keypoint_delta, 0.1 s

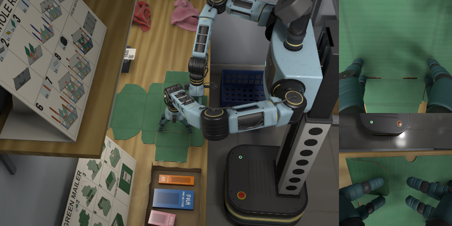R 74 1416 1165, -2 98 -18, -8 -18 -98, 34, tips 19 -25 110, 19 25 109, -19 25 109, -19 -25 110. L -21 1421 1052, 0 100 0, 100 0 -9, 112, tips 19 66 131, 19 -66 131, -19 -66 131, -19 66 131. Base. Camera 2235, -3 78 62, 100 3 0

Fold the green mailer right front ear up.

R453483524501502504500500495t500500501i500500501m500500501r500499499 L500510500490499500510500498t500495501i500506502m500505502r500494502 B500500500
